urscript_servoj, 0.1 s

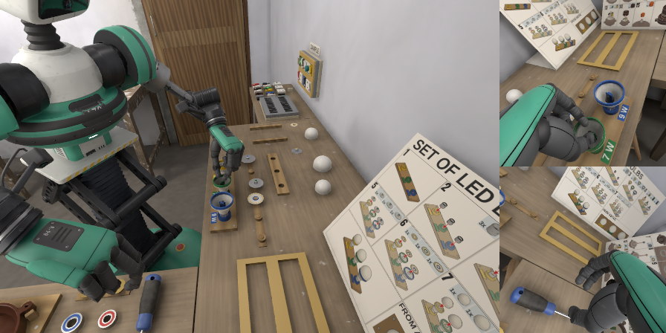R joints 32 43 -1 115 57 -92 -3, 506 -276 955, 1 0 -100, 89 45 1, 32, tips 15 23 124, 24 71 125, 6 70 125, -10 40 66, -22 39 59. L joints 27 38 -27 127 40 -75 45, 462 80 886, -4 -37 -93, -99 17 -3, 3, tips 15 -34 124, 16 -59 124, 6 -44 73, -10 -41 65, -21 -39 59. Torso joints 224. Base. Camera 797 -351 1297, -40 71 -58, 89 46 -6
servoj([0.5522, 0.7466, -0.0210, 2.0135, 0.9905, -1.5990, -0.0459]) # right
rq_move(170) # right
set_thumb([0.015, 0.023, 0.124]) # right
set_index([0.024, 0.071, 0.125]) # right
set_middle([0.006, 0.070, 0.125]) # right
set_ring([-0.010, 0.040, 0.066]) # right
set_little([-0.022, 0.039, 0.059]) # right
servoj([0.4741, 0.6707, -0.4750, 2.2239, 0.6956, -1.3101, 0.7798]) # left
rq_move(248) # left
set_thumb([0.015, -0.034, 0.124]) # left
set_index([0.016, -0.059, 0.124]) # left
set_middle([0.006, -0.044, 0.073]) # left
set_ring([-0.010, -0.041, 0.065]) # left
set_little([-0.021, -0.039, 0.059]) # left
set_torso([0.224])
set_base([0.000, 0.000, 0.0000])

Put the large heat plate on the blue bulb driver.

set_middle([0.006, 0.070, 0.126]) # right
set_little([-0.021, 0.039, 0.059]) # right
servoj([0.5193, 0.6641, -0.4629, 2.2373, 0.7261, -1.3646, 0.7924]) # left
set_index([0.016, -0.059, 0.125]) # left
set_middle([0.006, -0.044, 0.074]) # left
set_ring([-0.010, -0.040, 0.066]) # left
set_little([-0.021, -0.039, 0.060]) # left
